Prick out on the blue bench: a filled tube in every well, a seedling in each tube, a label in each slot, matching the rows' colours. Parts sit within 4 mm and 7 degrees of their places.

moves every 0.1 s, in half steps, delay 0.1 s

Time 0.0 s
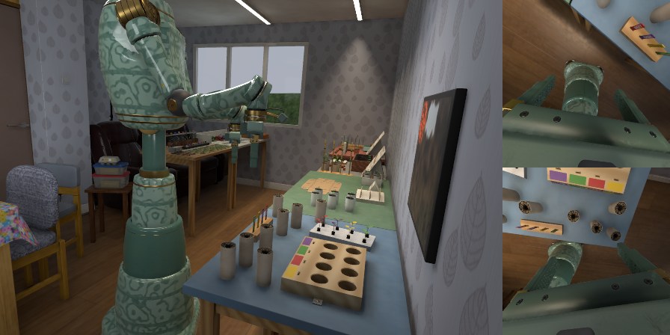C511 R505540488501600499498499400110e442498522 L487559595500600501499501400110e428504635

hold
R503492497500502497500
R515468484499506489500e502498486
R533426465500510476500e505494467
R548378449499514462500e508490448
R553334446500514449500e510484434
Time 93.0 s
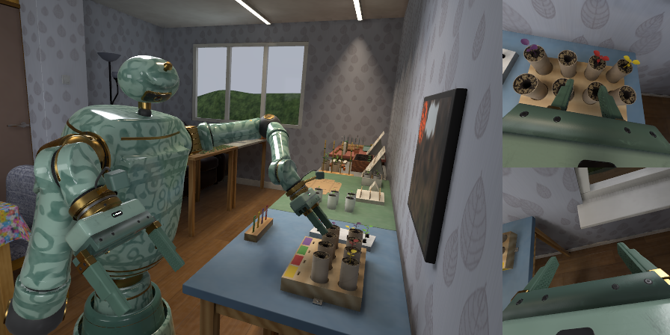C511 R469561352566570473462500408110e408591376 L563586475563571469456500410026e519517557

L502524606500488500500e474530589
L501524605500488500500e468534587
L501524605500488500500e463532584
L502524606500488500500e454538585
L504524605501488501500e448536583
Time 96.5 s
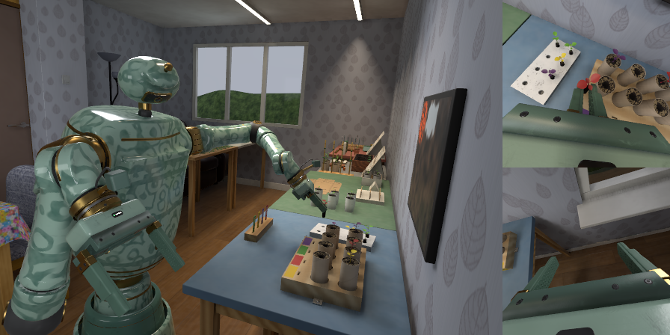C511 R469561352566570472462500408110e408591376 L570583508570571487481500402011e509525583

L479486388e545476401
L479488388
L478488389
L478494389
L481500392
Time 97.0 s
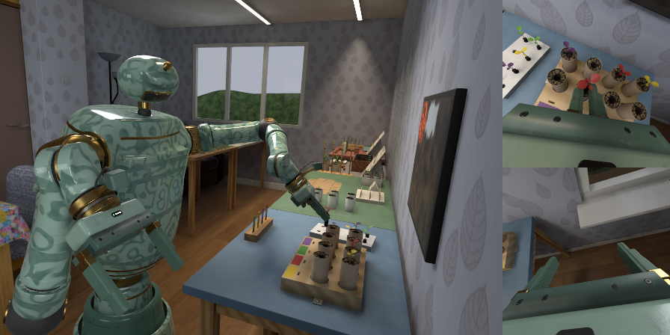C511 R469561352566570472462500408110e408591376 L564580475570571487481500402011e521520551

L485520417e509506414
L490536448
L496528478
hold
L499500501
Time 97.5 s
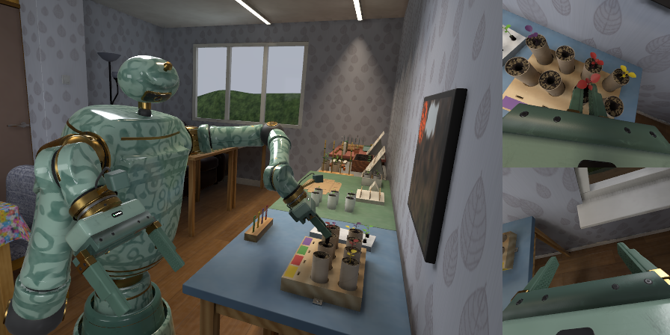C511 R469561352566570473462500408110e408591376 L562585462570571487481500402011e523522537

hold
L499502501
L500518503
L499532504
L499528504
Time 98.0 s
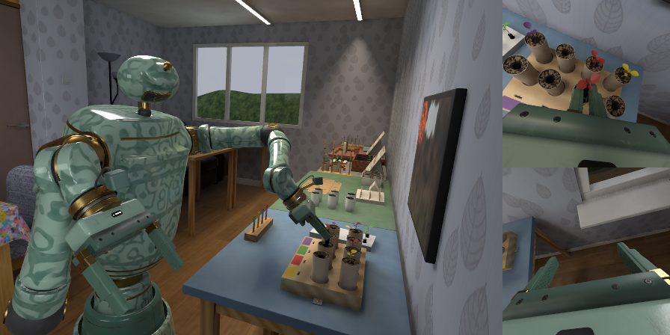C511 R468561352566570473462500408110e408591376 L562589462570571487481500402011e523525537

L499512501500500500537
hold
hold
hold
hold
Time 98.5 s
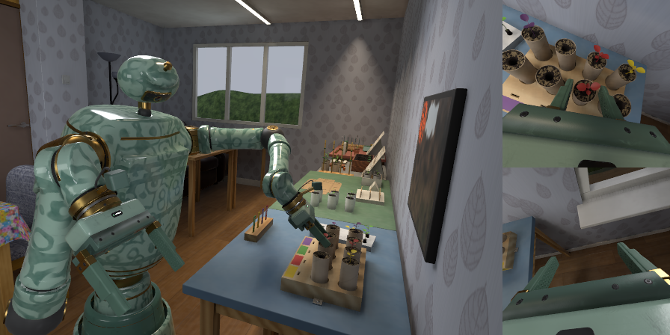C511 R469561352566570473462500408110e408591376 L562591462570571487481500402048e523526537

hold
L478478504
L457458513
L453450526
L463460542
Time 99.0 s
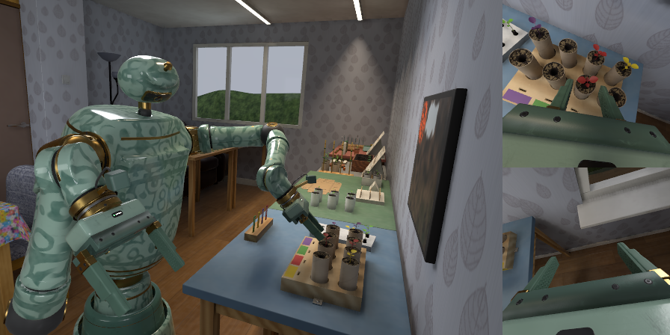C511 R469561352566570473462500408110e408591376 L556585464570571486481500402048e523523539

L494488567e493486566
L522516589e490506587
L534530600e485522599
L536532601e478526601
L537530603e471524597
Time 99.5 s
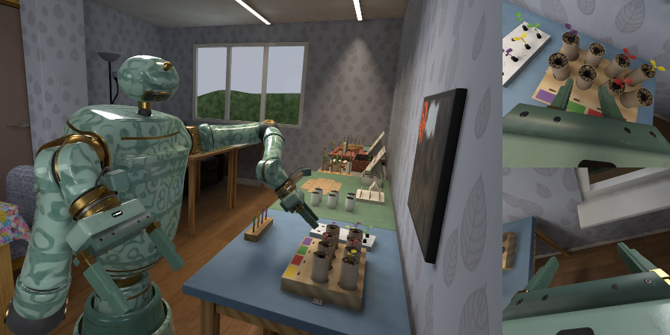C511 R469561352566570473462500408110e409591376 L559587488569571486481500402048e519523563

L537530603500500500478e465522591
L536530601e460522585
L535532603e457520576
L536530601
L537532603
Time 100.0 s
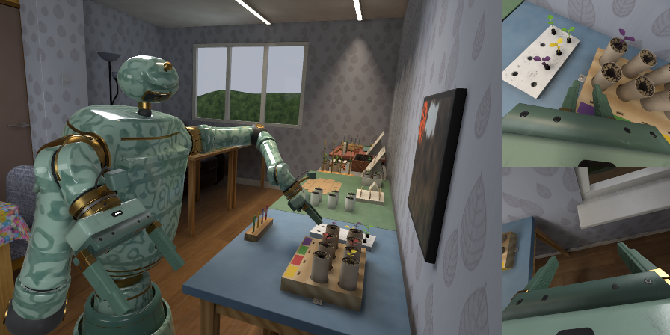C511 R469561352566570473462500408110e408591376 L568595513569571486481500402026e510528581

L536530598
L535530593
L539536564
L544542528
L547546504e530506466
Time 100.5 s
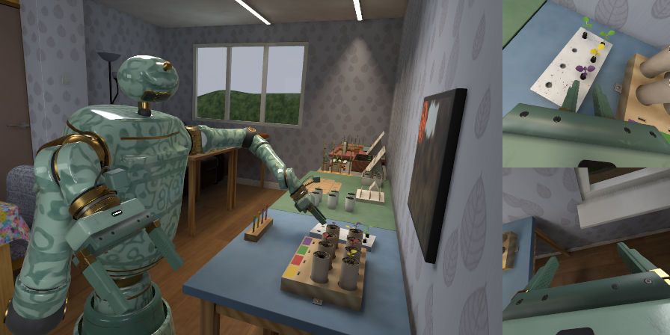C511 R468561353566570472462500408110e408591376 L579604535569571486481500402026e501532593

L542542495
L524524494500500500500
L507508495
hold
hold
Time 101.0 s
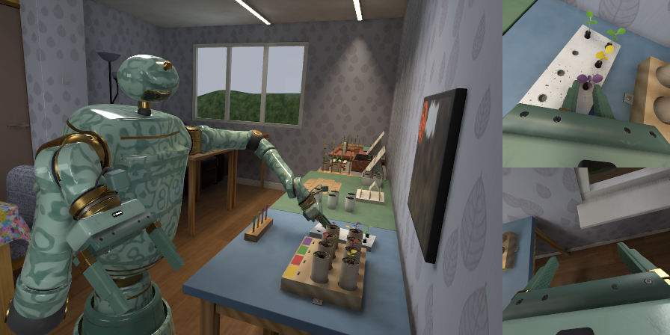C511 R469561352566570473462500408110e409591377 L586612534569571486481500402026e507534586

L508504497
L515508495500500500484
L511506496
hold
hold
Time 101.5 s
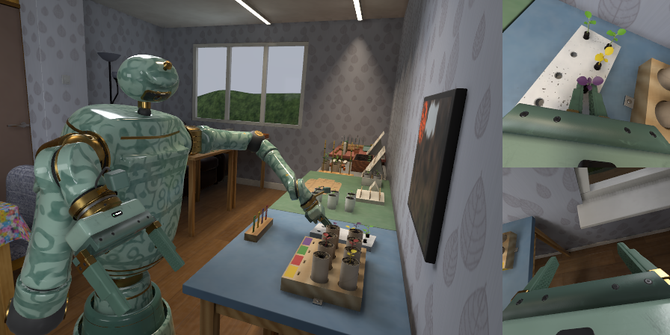C511 R468561352566570473462500408110e409591377 L588613533569571486481500402011e508535584

L500496500
L500478500
L499454499e488490516
L492430482
L486420464
L481424440
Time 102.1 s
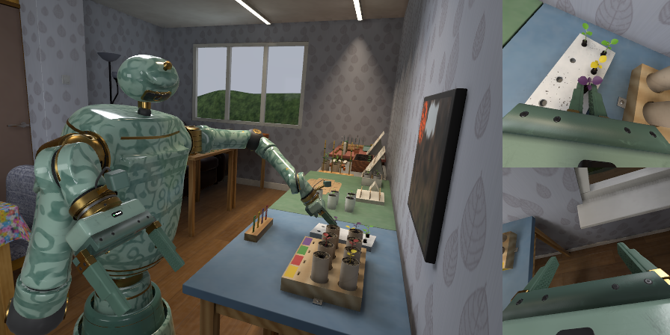C511 R469561352566570472462500408110e409591377 L588604532569571486481500402011e506533587

L476436425
L471450415
L469458411e530476454
L469464411e531472447
L471468415
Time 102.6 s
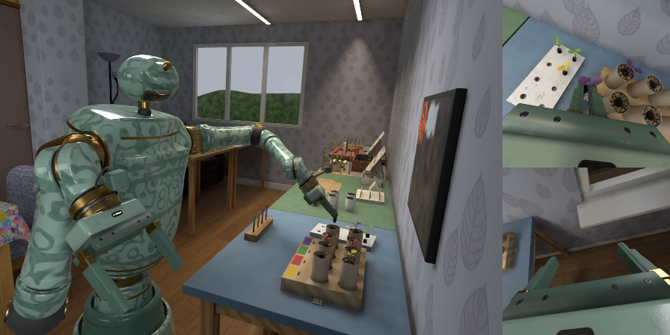C511 R468561352566570472462500408110e408591376 L581588512569571486481500402011e511526580

L476484431
L483506456
L493510478500502500500
hold
hold
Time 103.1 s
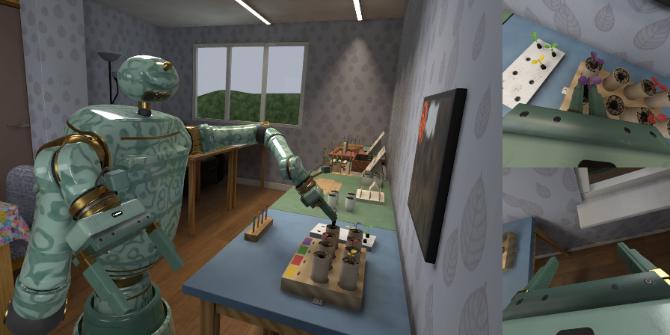C511 R469561352566570473462500408110e408591376 L576586496569571486480500402011e517524569

L499498501
L499502501500500500503
L500518503
L500532503
L500526500
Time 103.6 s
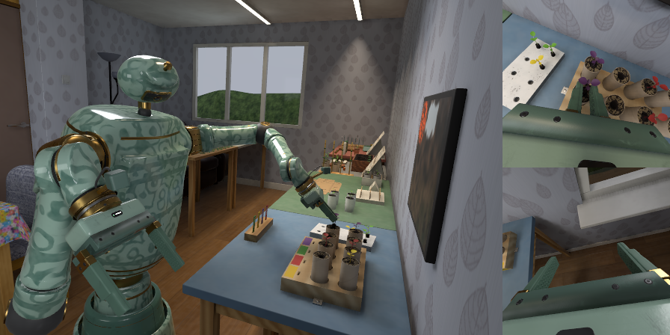C511 R468561352566570473462500408110e408591376 L576588496569571486480500402014e517526569

L500510500500500500534
hold
hold
hold
hold
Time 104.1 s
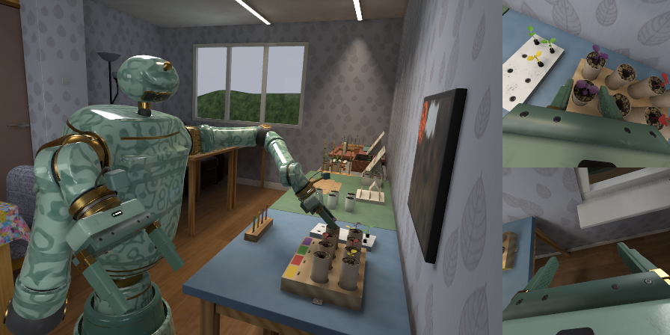C511 R468561352566570472462500408110e408591376 L576591496569571486480500402048e517527568

hold
L476476506
L455456511e487476523
L451450529500496500500e479470535
L462458549500492500500
L493488574500488500500
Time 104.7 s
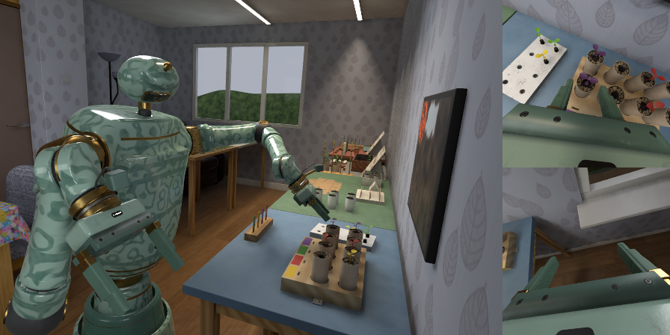C511 R469561352566570473462500408110e408591376 L569584499569571487481500402048e514523573

L525520592500488500500
L551544588500488500500
L561558576500488500478
L569566555500486500500
L576572538500488500500e525520466
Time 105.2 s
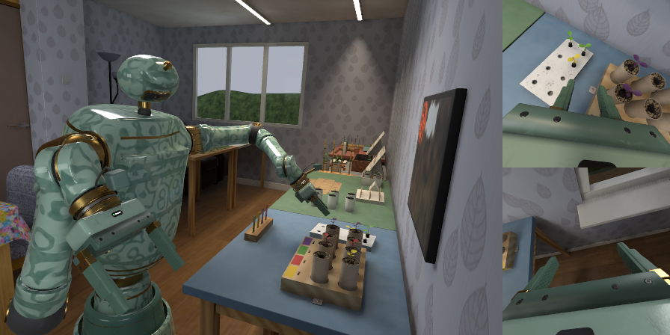C511 R468561352566570473462500408110e408591377 L576589520570571494492500400027e508528585

L573572520500490500500
L570568508501492499500
L560558502
L547546499500498500500
L525526498
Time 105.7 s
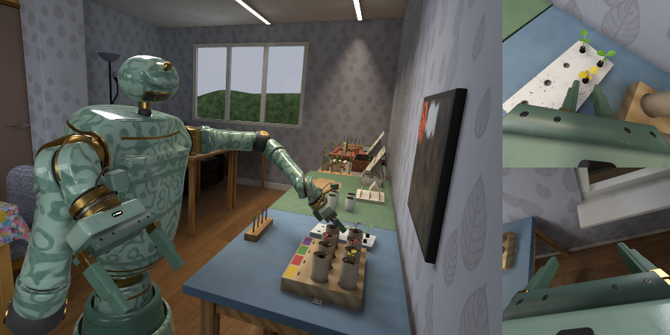C511 R469561352566570473462500408110e408591376 L597610526571571501501500400026e516536571

L508508497
hold
hold
L507504498
L514510499499500499484
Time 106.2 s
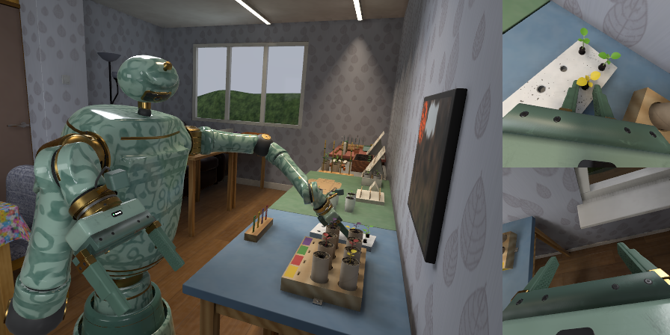C511 R469561352566570472462500408110e408591376 L599612526570571501501500400026e516537570

L510508501
hold
hold
L501496501
L500476500
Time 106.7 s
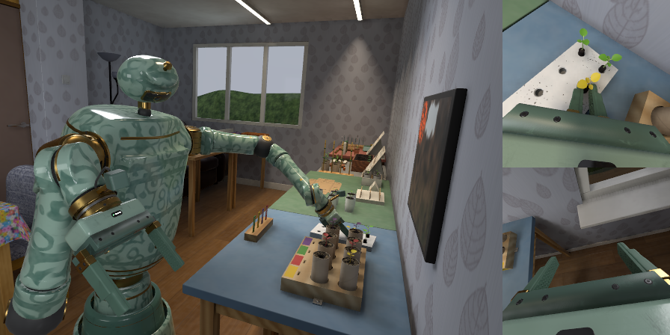C511 R468561352566570472462500408110e408591376 L601613526571570500501500400011e517538569

L499448499501502501500e498470511
L492420491e494454516
L487404481500504500500e491452519
L481402464500506500500e492454512
L470410447500506500500e497458500
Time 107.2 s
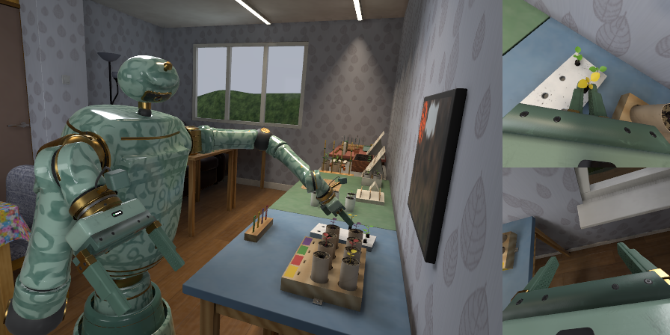C511 R469561352566570473462500408110e408591376 L599595523571571499498500400010e515527573

L462422432500504500500e502464489
L454440422500504500500e507470477
L451452414500506500500e512470462
L448462411500506500500e513470455
L448472408500506500500e515476447
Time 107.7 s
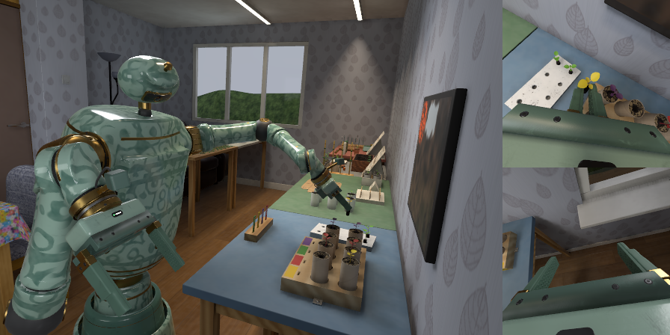C511 R469561352566570472462500408110e408591376 L589579505571571495493500400010e516520568

L446480407500506500500e515478441
L446486404500506500500
L445490406500504500500
L443496404500506500500
L443498404500506500500
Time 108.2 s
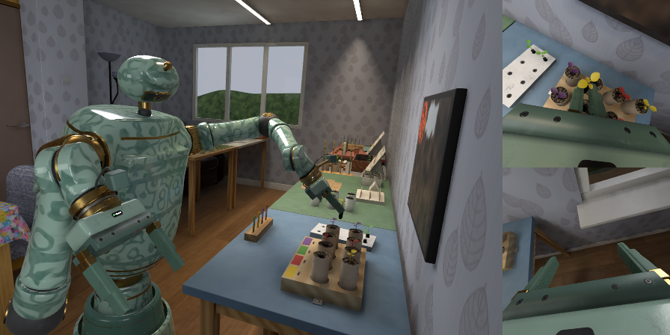C511 R469561352566570472462500408110e408591376 L575574480570571492489500401010e520514551

L445500406500506500500e502490413
L445504406500506500500e496488414
L446518407499506501500
L451536417499506501500
L465552440500506500500
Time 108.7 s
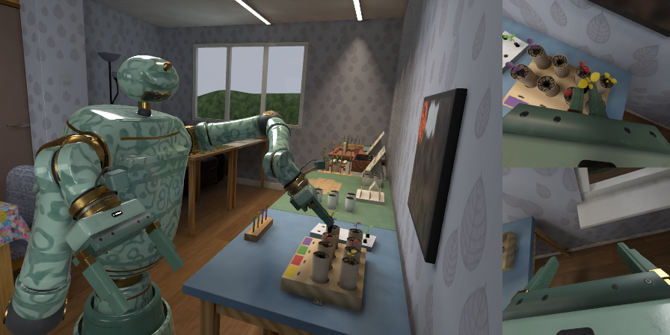C511 R468561352566570472462500408110e408591376 L560575454570571488483500401010e520513528

L479556466
L491536486
L497512497
hold
hold
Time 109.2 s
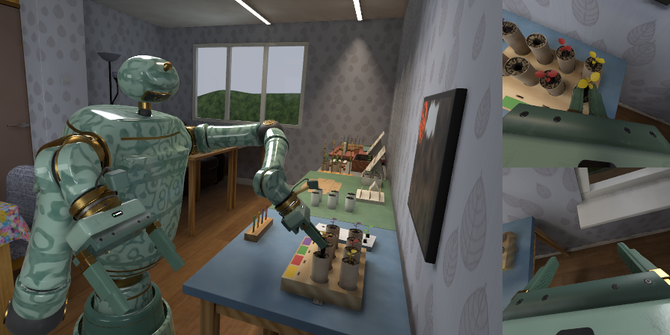C511 R469561352566570473462500408110e408591376 L555586445569571487481501402010e520520519

hold
hold
hold
L500498503
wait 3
L497518500
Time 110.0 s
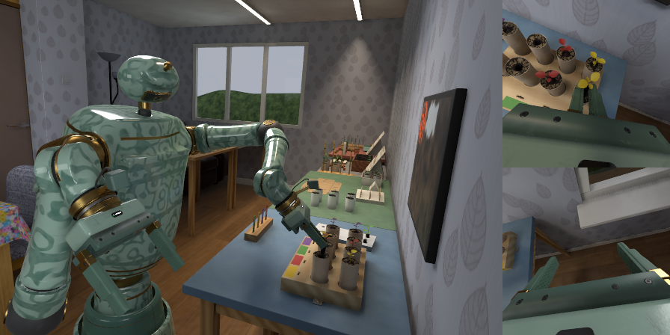C511 R469561352566570473462500408110e408591376 L555586445569571487481500402010e520520519

L496534502
L499528501
L499510501499500499537
L499500501
hold
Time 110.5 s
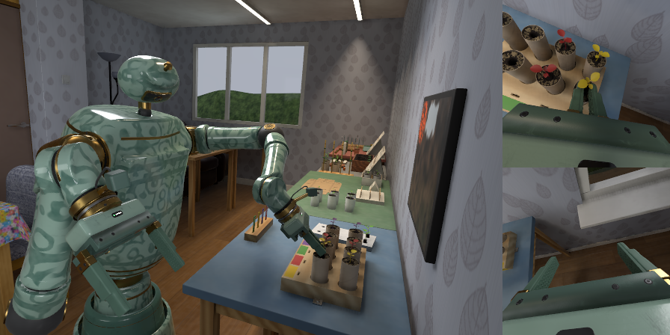C511 R469561352566570473462500408110e408591376 L555591445570570486481500402037e520523519

L500500500
hold
hold
hold
L480480504
L465462509e496462507
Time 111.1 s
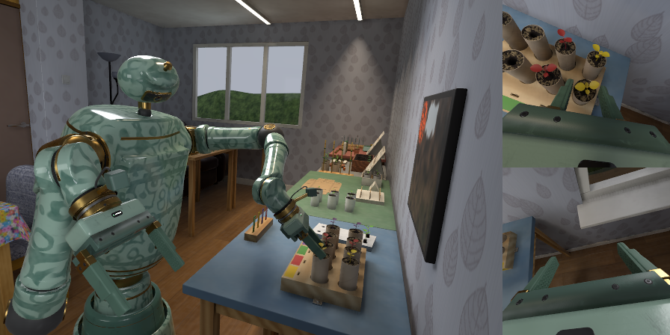C511 R469561352566570473462500408110e408591376 L555591445570570486481500402047e520523519

L468452509
L481448513501498501500
L503440530501496501500
L523434550500494500500
L541456571500494500500
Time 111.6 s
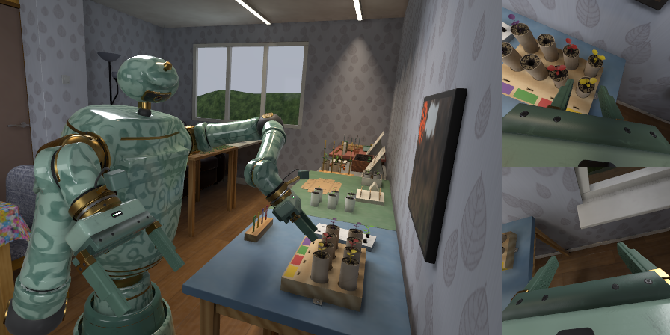C511 R469561352566570473462500408110e408591376 L549578449570571487482500402047e519513523

L555484583500494500500
L564506588500494500500
L562516587500494500478
L563518585500494500500e499518571
L565520587500494500500e496518565
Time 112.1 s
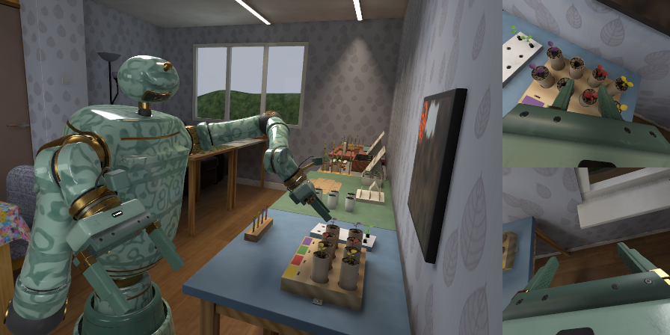C511 R469561352566570473462500408110e409591376 L564574471570571491487500401030e521513544

L564520588500494500500e493520566
L562520587
L563518585500496500500
L563520585500494500500
L562526584501494499500
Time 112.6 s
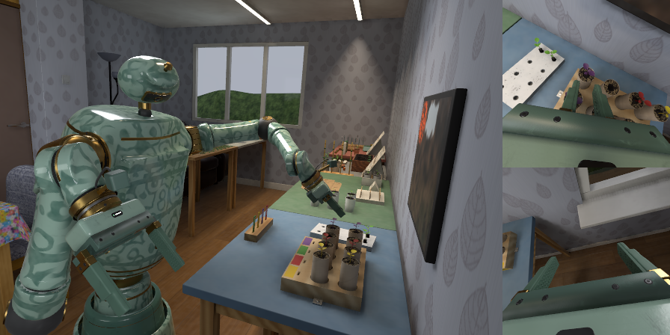C511 R469561352566570473462500408110e408591376 L581580494570571494491500400025e519519562

L562532581501494499500e493520526
L561546573500494500500e498520511
L558558562500494500500
L550574547500494500500
L543580530
